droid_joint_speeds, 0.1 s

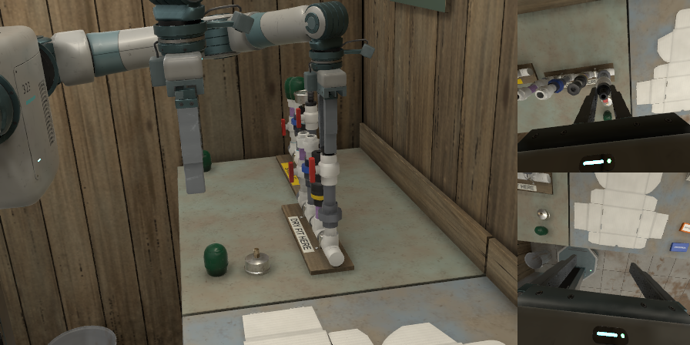R joints -15 134 26 129 127 -68 48, 418 -315 396, 0 0 -100, 0 -100 0, 128. L joints 92 17 -82 76 90 -99 61, 693 61 282, 0 0 -100, 4 -100 0, 31. Torso joints 759. Base. Camera 440 -1114 682, 8 93 -36, 99 -11 -6

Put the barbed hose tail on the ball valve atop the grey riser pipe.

[-0.01, 0.00, 0.00, -0.01, 0.00, 0.00, 0.00, 0.00, 0.00, 0.00, 0.00, -0.01, 0.00, 0.00, -0.01, 0.84, 0.000, 0.000, 0.000, 0.00]
